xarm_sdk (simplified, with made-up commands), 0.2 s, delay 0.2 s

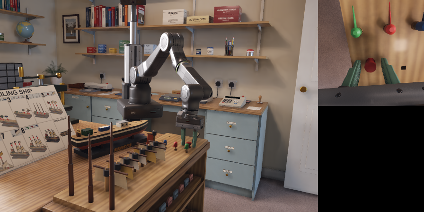R 738 58 36, 0 0 -100, -70 -71 0, 40. Base. Camera 1761 -411 403, -94 30 -18, 30 95 3
arm.set_servo_cartesian([737.6, 58.1, 35.8, 179.9, -0.2, -44.6])
arm.set_gripper_position(308)
base.move(0.0, 0.0, 0.0)

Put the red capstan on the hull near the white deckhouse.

arm.set_servo_cartesian([737.9, 58.1, 35.9, 179.9, -0.3, -44.6])
arm.set_gripper_position(99)
